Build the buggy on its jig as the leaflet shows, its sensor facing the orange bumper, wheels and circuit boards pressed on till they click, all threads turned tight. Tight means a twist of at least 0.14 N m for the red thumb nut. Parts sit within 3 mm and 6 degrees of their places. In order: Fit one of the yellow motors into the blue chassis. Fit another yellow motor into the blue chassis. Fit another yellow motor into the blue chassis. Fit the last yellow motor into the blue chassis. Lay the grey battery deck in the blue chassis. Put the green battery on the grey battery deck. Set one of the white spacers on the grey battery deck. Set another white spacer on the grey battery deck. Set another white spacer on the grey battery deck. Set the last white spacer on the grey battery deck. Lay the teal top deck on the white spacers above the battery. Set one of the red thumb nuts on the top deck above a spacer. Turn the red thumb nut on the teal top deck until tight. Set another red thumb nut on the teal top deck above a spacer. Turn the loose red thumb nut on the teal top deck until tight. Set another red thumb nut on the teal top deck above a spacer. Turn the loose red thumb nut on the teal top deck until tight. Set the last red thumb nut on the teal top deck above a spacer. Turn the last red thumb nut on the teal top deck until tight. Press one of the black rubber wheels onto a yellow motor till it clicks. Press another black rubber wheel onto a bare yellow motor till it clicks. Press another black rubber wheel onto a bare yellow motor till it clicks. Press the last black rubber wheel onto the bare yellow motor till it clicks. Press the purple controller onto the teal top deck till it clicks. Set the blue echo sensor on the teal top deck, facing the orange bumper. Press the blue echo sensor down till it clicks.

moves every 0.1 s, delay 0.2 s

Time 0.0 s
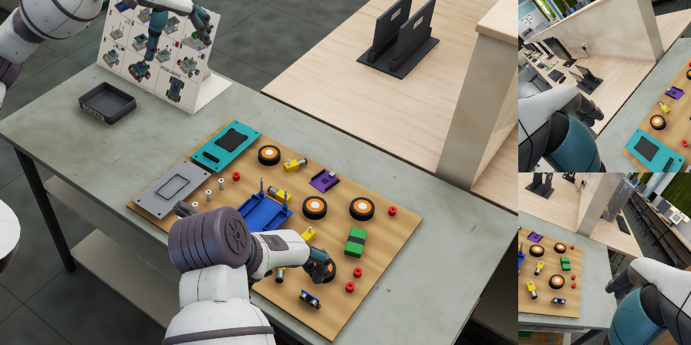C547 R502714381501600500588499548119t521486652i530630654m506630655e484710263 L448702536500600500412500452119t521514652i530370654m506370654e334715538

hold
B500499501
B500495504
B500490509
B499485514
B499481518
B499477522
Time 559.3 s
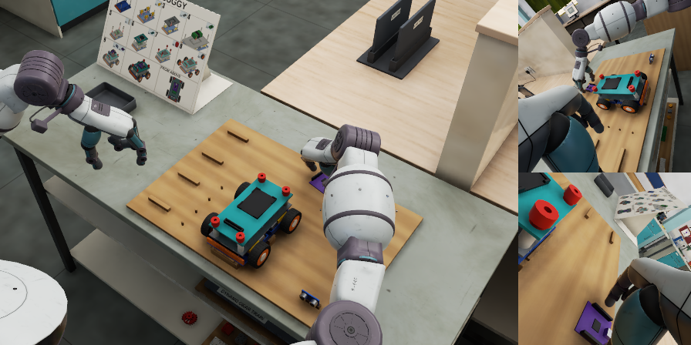C547 R536779506523595522432500574043t521514653i521602655m509554593e531738367 L418735474499600500401499487048t522489653i521396655m508445593e292732471

R500499500
hold
hold
hold
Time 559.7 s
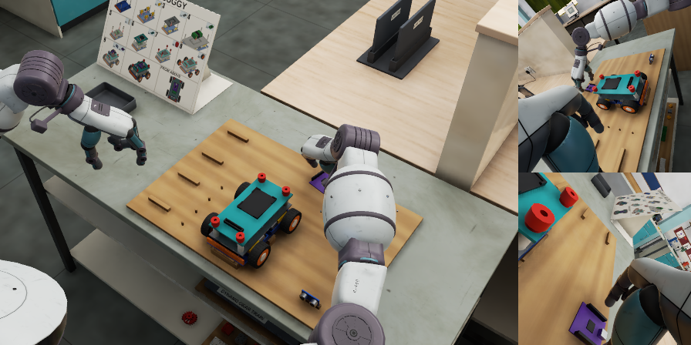C547 R537777507524594524433499574043t521514653i521602655m509554593e532738366 L418735474499600501401499487048t522489653i521396655m508445593e292732471

hold
R499500501
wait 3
R501505500
R501510499
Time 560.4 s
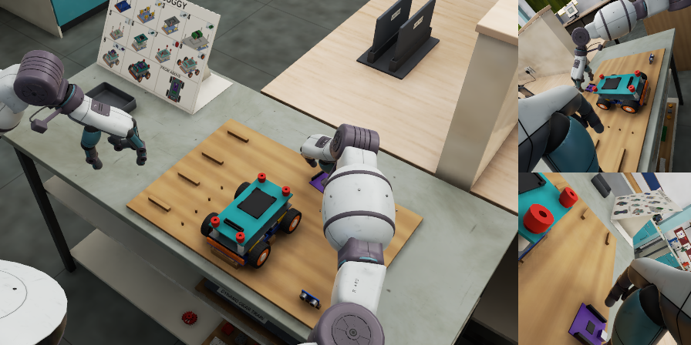C547 R536777507524594524433499574043t521514653i521602655m509554593e531738366 L418735474499600501401499487048t522489653i521396655m508445593e292732471

R501514499
R500512500
R500507500
hold
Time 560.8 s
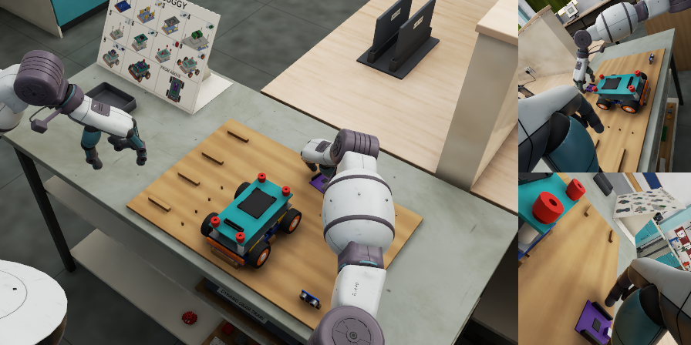C547 R537781507524594524433499574043t521514653i521602655m509554593e532740366 L418735474499600501401499487048t522489653i521396655m508445593e292732471

hold
Rt501504501i500497500
Rt501506501i500495500
hold
Rt500505500i500495500
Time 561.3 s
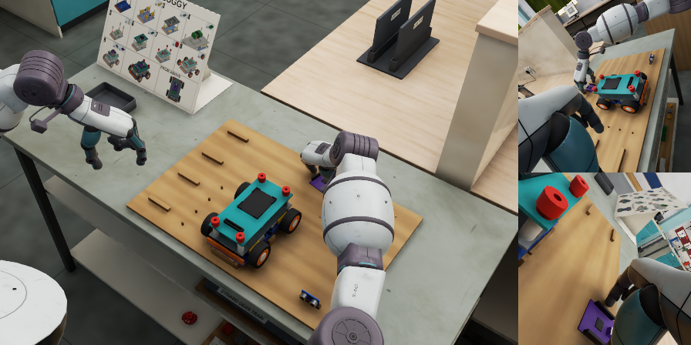C547 R537782507524594524433499574043t521514653i521601655m509554593e532741366 L418735474499600501401499487048t522489653i521396655m508445593e292732471

Ri500495500
Ri500495500
Rt501505500i501494500
Ri501494500
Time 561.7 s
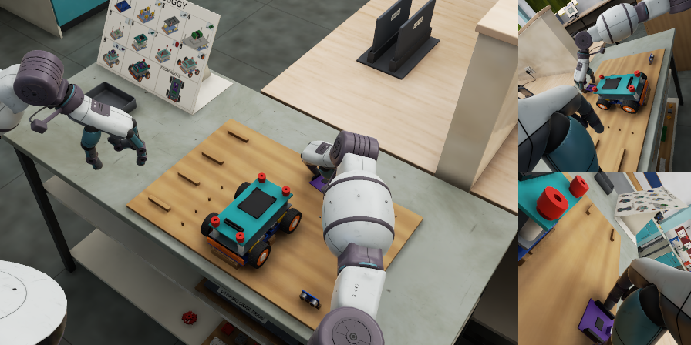C547 R537782506525594524433499574037t521517654i521595655m509554593e532741366 L418735474499600501401499487048t522489653i521396655m508445593e292732471

Rt501505500i501494500
Rt501501500i500499500
Rt501506499i500495499m500500499
Rt501512498i501490498m500500496
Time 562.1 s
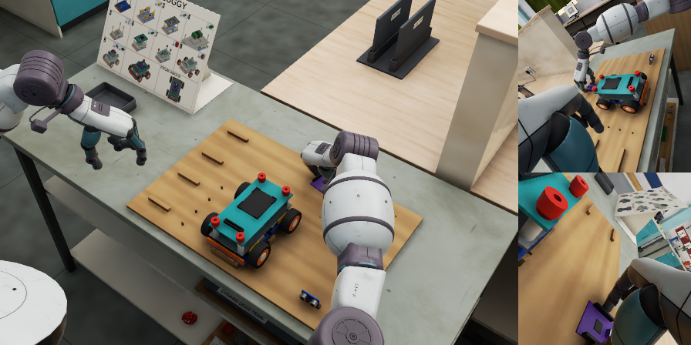C547 R537782507525594524433499574033t521518654i522589655m509554593e532741366 L418735474499600501401499487048t522489653i521396655m508445593e292732471

Rt502517498i502486497
Rt502516498m500500496
Rt502517498i502486497m500500496
Rm500500496
Rm500500496
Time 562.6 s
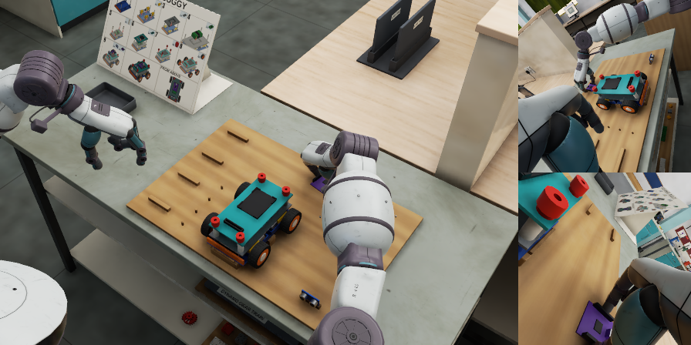C547 R537782507525594524433499574031t520519653i523587655m509554588e532741366 L418735474499600501401499487048t522489653i521396655m508445593e292732471

Rm500500496
hold
Rm500500496
hold
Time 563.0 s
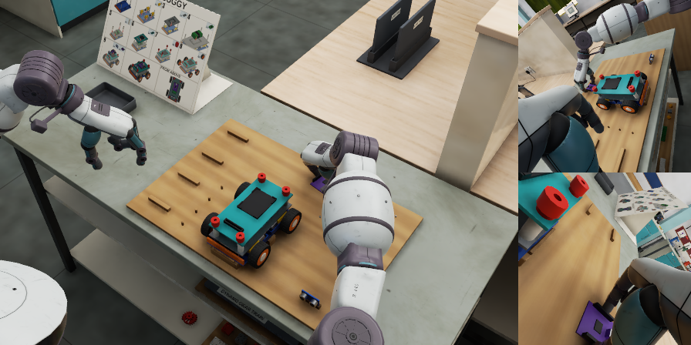C547 R537782507525594524433499574031t520519653i523587654m509554583e532741366 L418735474499600501401499487048t522489653i521396655m508445593e292732471

hold
Rm500501498
hold
R500499501e500498499
R500495501e500496499
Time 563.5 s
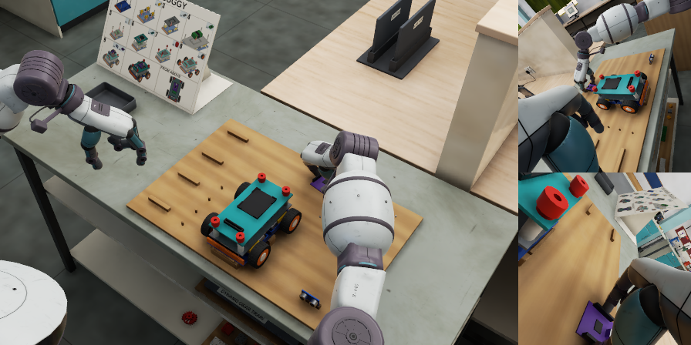C547 R537782507525594524433499574031t520519653i523587654m509555580e532741366 L418735474499600501401499487048t522489653i521396655m508445593e292732471

R500487500e501492499
R500478500e500489500
R500470500e499486501
R500466500e498483502
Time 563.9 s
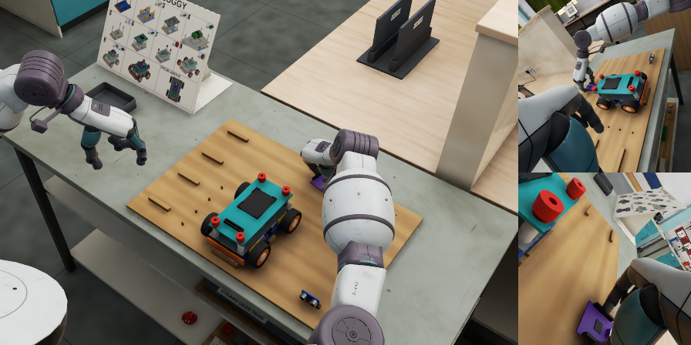C547 R537778507524594524433499574031t521520653i523588655m509555579e532738366 L418735474499600500401499487048t522489653i521396655m508445593e292732471

R500463500e498481502
R500463500e497481503
R496466496500499500500e501481498
R489469490
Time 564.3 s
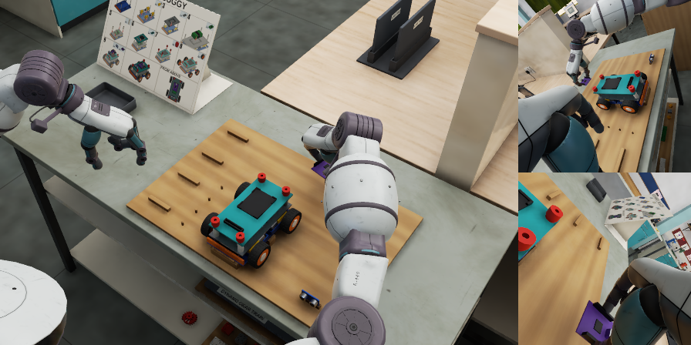C547 R537766507524594524433498574031t521520653i523588655m509555579e531732367 L418735474499600501401499487048t522489653i521396655m508445593e292732471

R478475481500498500500
R466481473500496500500
R457490465499495500500e517498469
R452496461499495501500e517499467
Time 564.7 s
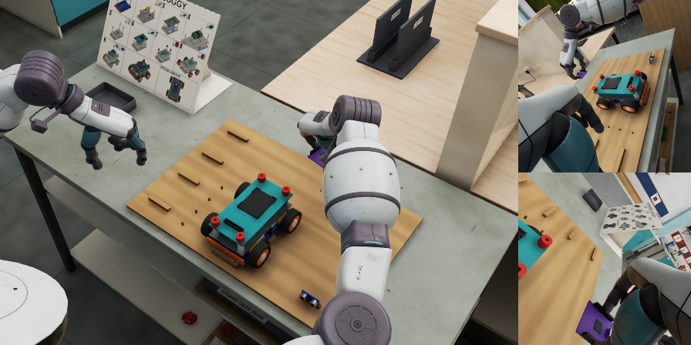C547 R532753503524594525432498573031t521520653i523588655m509555579e533726363 L418735474499600500401499487048t522489653i521396655m508445593e292732471

R449499459499495501500e515500469
R449500458499494501500e513501472
R451500461499494501500e510501477
R456501465499495501500e508500480
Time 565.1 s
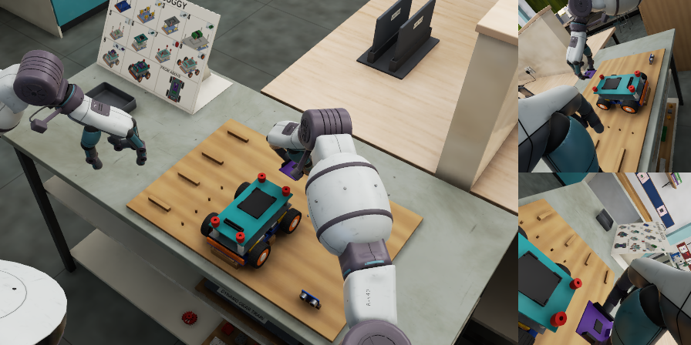C547 R510750485523594526426499568031t521520653i523588655m509555579e542725347 L418735474499600500401499487048t522489653i521396655m508445593e291732471

R466505473499496501500e506503485
R477512481499497501500e504506490
R488518490e502509496
R496518497e501508498
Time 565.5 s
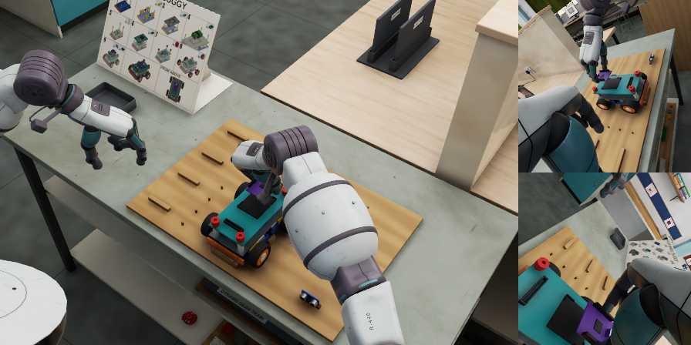C547 R494751472522593528422500563031t521520653i523588655m509555579e544726340 L418735474499600500401499487048t522489653i521396655m508445593e292732471

R499514499e501507498
R500507500499499501500e500503500
hold
R500500500
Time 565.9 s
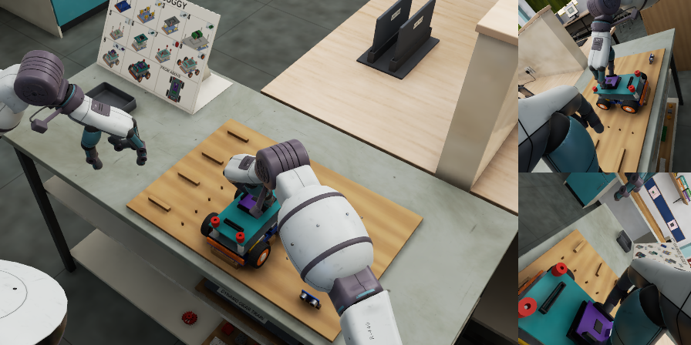C547 R491757470521594527422499562031t521520653i523588655m509555579e545728339 L418735474499600500401499487048t522489653i521396655m508445593e292732471

hold
R500500500500501500500
R501500501
R502501501501501499500
R501503500
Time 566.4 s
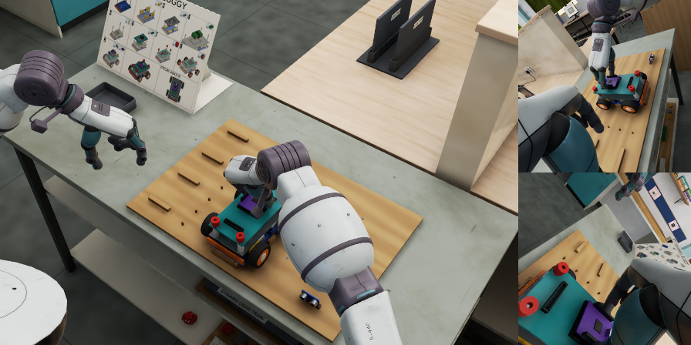C547 R491758470520594527422499562031t521520653i523588655m509555579e545729340 L418735474499600501401499487048t522489653i521396655m508445593e292732471

R500504500
R500504500
R500504500
R500504500
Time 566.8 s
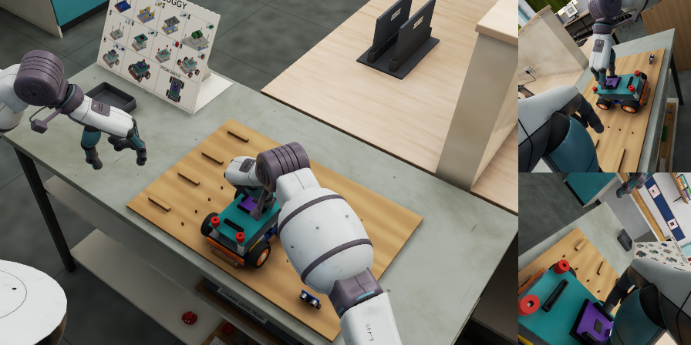C547 R492759470521594527422499563031t521520653i523588655m509555579e545729339 L418735474499600501401499487048t522489653i521396655m508445593e292732471

R500503500
R500500500
hold
hold
hold
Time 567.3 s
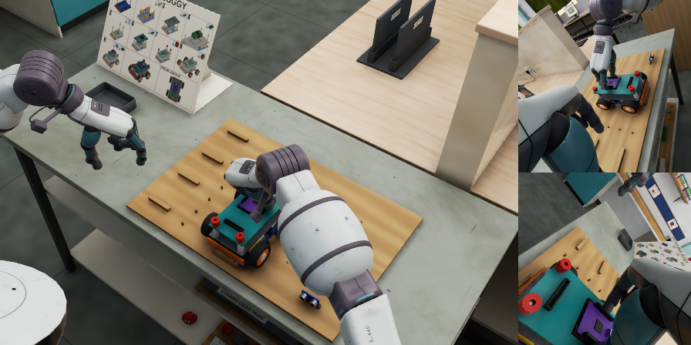C547 R492760470521594527422499563031t520520653i522588654m509555579e545730339 L418735474499600501401499487048t522489653i521396655m508445593e291732471

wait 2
Rt502518498i502484497
R500503501t503527495i503476494m500500501
R500505501t503530493i504473492
R500508500t503531493i504471492
R500510500m500501499
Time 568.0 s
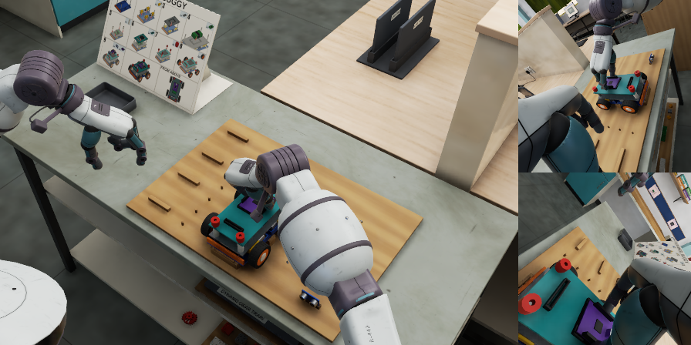C547 R492760470521594527422499563031t521520653i522587655m509555579e545730339 L418735474499600501401499487048t522489653i521396655m508445593e292732471

R500511501
R500512501
R500513501
hold
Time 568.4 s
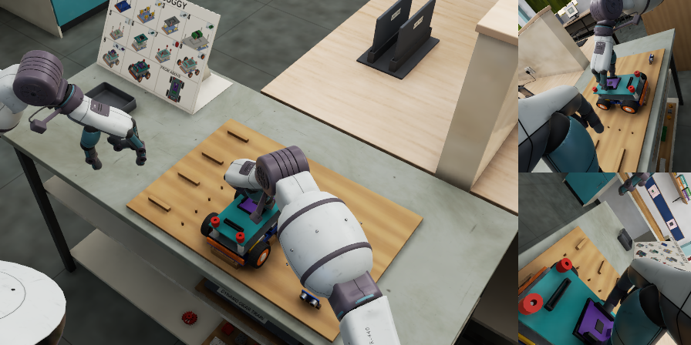C547 R492760470522594528422499563031t519521653i522587655m509556578e545730339 L418735474499600501401499487048t522489653i521396655m508445593e292732471

R500513501
hold
R500514501
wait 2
R501503502500500500500
R500507502499500500500
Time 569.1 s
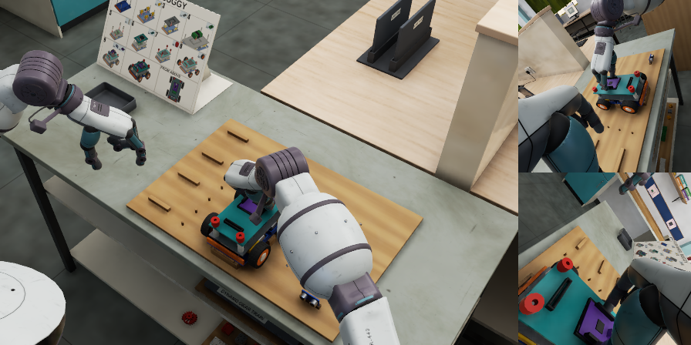C547 R492761470522593528422499563031t518521653i522587654m509556578e545731339 L418735474499600501401499487048t522489653i521396655m508445593e292732471

R500509501498499501500
R500507501
R500505501
R500503501
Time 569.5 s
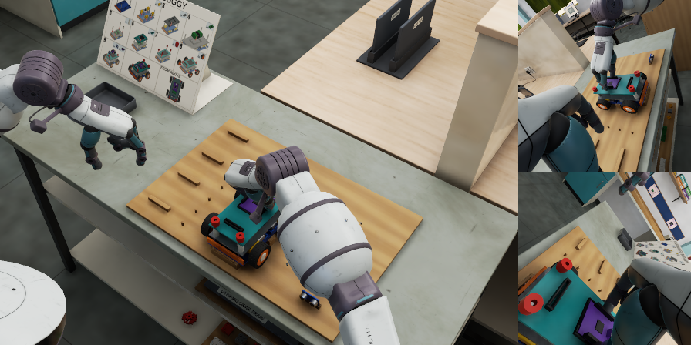C547 R492760470521594527422499563031t519520653i522587655m509556578e545731339 L418735474499600501401499487048t522489653i521396655m508445593e292732471

R500502501
hold
hold
R500500500
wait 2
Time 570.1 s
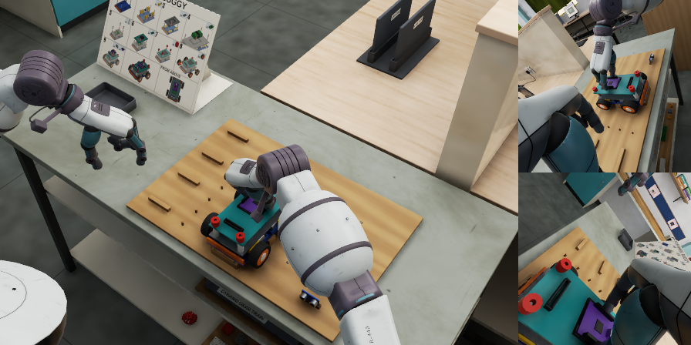C547 R492760470521594527422499563031t520520653i522587655m509556578e545731339 L418735474499600501401499487048t522489653i521396655m508445593e292732471

hold
Rt502523496i504478494
R500501501t500508499i501492499
R500502501t500499500i500501500
hold
Ri500501500
Rt501500500i500501500
R500501500t500498500i499503500
Rt501495500i499509500m500499504
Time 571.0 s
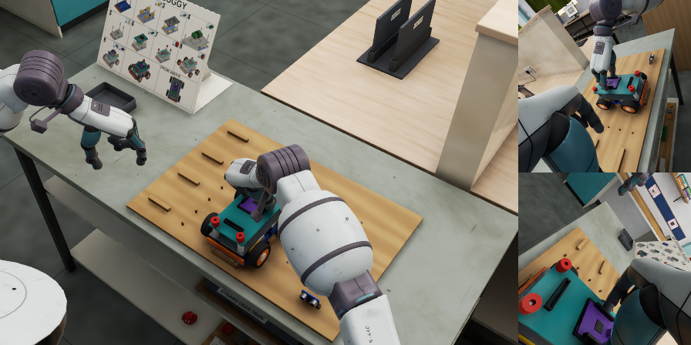C547 R492760470521594527422499563035t520518653i522589655m509556578e545731340 L418735474499600501401499487048t522489653i521396655m508445593e292732471

Rt501492500i499512500m500498509
Rt502495500i500509500m500498509
Rt501500500i500504500m500499509
Rt500503500m500500506
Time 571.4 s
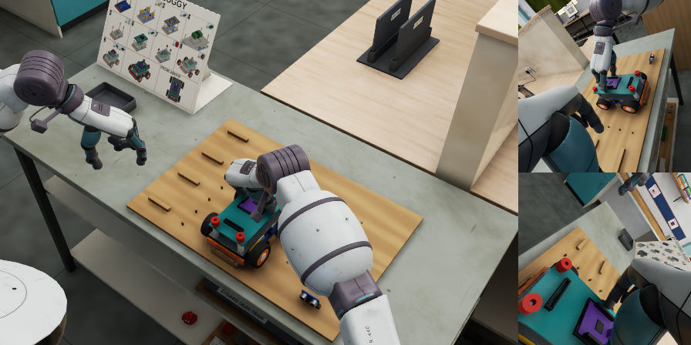C547 R492760470521594527422499563044t521512653i521599655m509554585e545731340 L418735474499600501401499487048t522489653i521396655m508445593e292732471

Rt500504500
hold
Rm500500501
hold
hold
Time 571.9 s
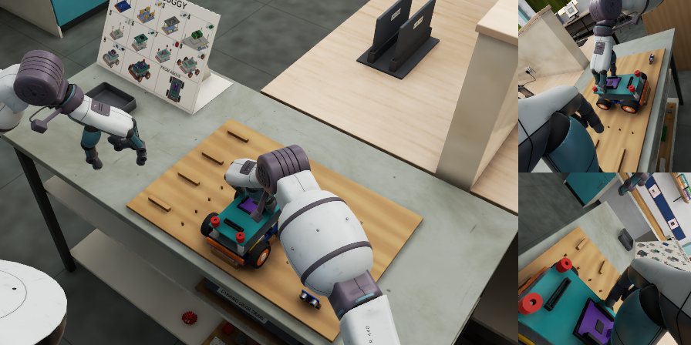C547 R492761470521594527422499563042t521515653i521601655m509554593e545731339 L418735474499600501401499487048t522489653i521396655m508445593e292732471

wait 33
R500496500
R500491500
R500482500
R500475499500501500500
R502474495501505501500
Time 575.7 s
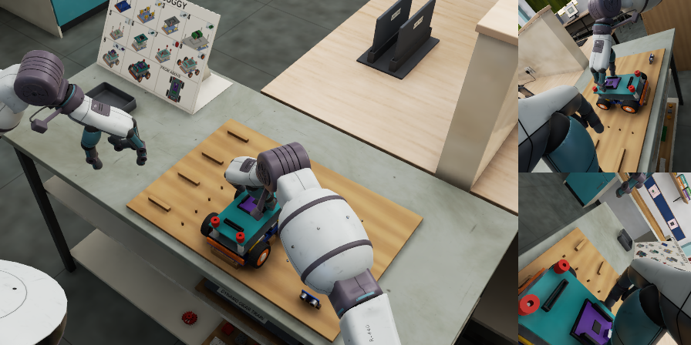C547 R492758470521594527422499563042t521515653i521601655m509554593e545730340 L418735474499600501401499487048t522489653i521396655m508445593e292732471

R506481489500509502500t500502500i500499500e504486486
R512493481500516504500t500505500i500495500
R515501474501523505500t500508500i500492500
R518509468501527507500t500510500i501489500
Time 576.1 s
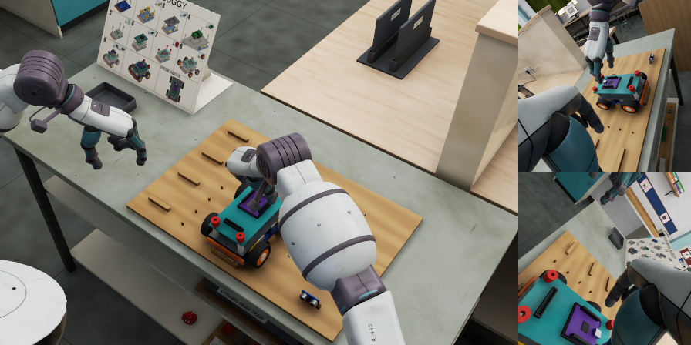C547 R494749466521595524431497573040t521517653i521600655m509554593e546725335 L418735474499600500401499487048t522489653i521396655m508445593e291732471

R520511466501529507500t500511500i501489500
R521513465501530507500t500510500
R520513465501530507500t500508500i501494500e506503460
R520513465501530508500t500502500i500496500e504500462
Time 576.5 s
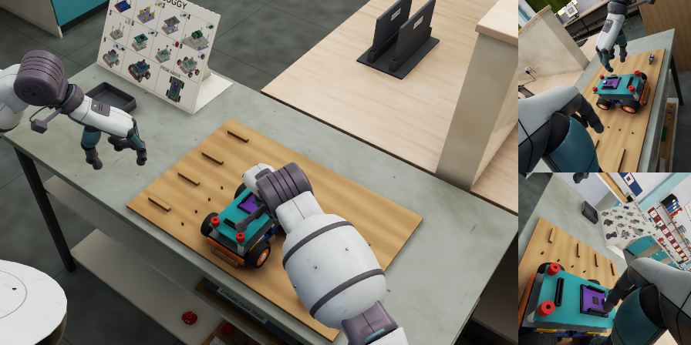C547 R503753452521596517467490594021t521529653i522587655m509554593e550726317 L418735474499600500401499487048t522489653i521396655m508445593e291732471

R520512465501531508500t500498500i500498500e502502468
R520512465500531507500t501505499i501492499m500500499e502504470
R520513465500530507500t500501500i500499500m500500501e501505472
R521513465500530507500t500503499i500496499m500501500e500504474
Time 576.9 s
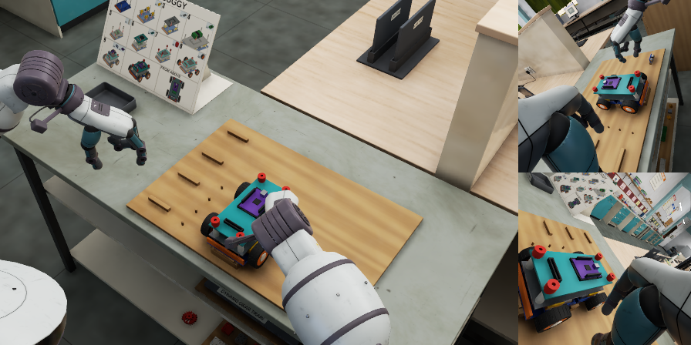C547 R511759437515598511512487598017t521531653i523583655m509554592e551727302 L418735474499600500401499487048t522489653i521396655m508445593e291732471

R521513465500530507500t500499500i500503500m500500501e499505478
R519511468500528506500i500502500e499503481
R516511473500524505500e499502485
R512515480499517504500
